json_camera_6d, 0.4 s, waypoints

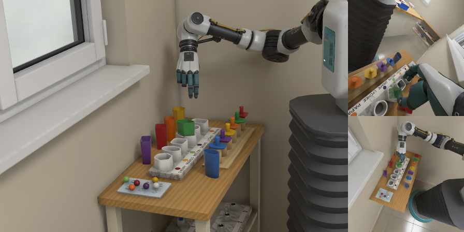R 67 -85 1971, 3 94 33, -5 34 -94, 50, tips 15 14 124, 24 79 125, 6 79 125, -10 40 66, -21 39 60. Base. Camera 809, -5 -94 -34
{"arm": {"position": [0.067, -0.085, 1.971], "rotation": [0.998, -0.014, -0.053, -0.046, 0.335, -0.941], "gripper": 0.050, "thumb": [0.015, 0.014, 0.124], "index": [0.024, 0.079, 0.125], "middle": [0.006, 0.079, 0.125], "ring": [-0.010, 0.040, 0.066], "little": [-0.021, 0.039, 0.060]}, "base": [0.000, 0.000, 0.000]}

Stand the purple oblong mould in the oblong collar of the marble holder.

{"arm": {"position": [0.053, -0.073, 1.964], "rotation": [0.999, 0.035, -0.035, -0.045, 0.334, -0.942], "gripper": 0.066, "thumb": [0.015, 0.005, 0.124], "index": [0.024, 0.088, 0.125], "middle": [0.006, 0.088, 0.125], "ring": [-0.010, 0.040, 0.066], "little": [-0.021, 0.040, 0.059]}, "base": [0.000, 0.000, 0.000]}
